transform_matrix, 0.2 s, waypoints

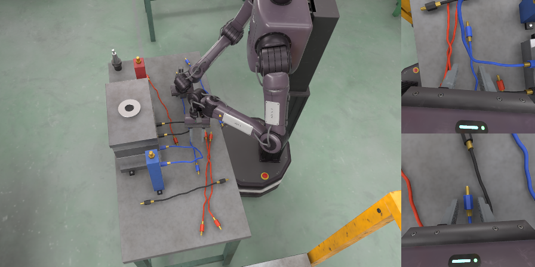R 433 -50 16, 10 -41 -91, -97 -25 0, 38. L 333 268 92, -2 43 -90, 100 4 0, 38. Base. Camera 300 1027 1348, 1 -53 -85, -100 -5 1
right matrix: 0.224 -0.969 0.102 0.433 -0.880 -0.246 -0.407 -0.050 0.420 0.002 -0.908 0.016; gripper: 0.038
left matrix: -0.037 0.999 -0.020 0.333 0.902 0.042 0.430 0.268 0.430 -0.002 -0.903 0.092; gripper: 0.038
base: 0.000 0.000 0.000

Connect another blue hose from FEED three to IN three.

right matrix: 0.224 -0.969 0.101 0.433 -0.879 -0.246 -0.408 -0.050 0.420 0.002 -0.908 0.016; gripper: 0.000
left matrix: -0.037 0.999 -0.020 0.333 0.902 0.042 0.430 0.267 0.431 -0.002 -0.903 0.092
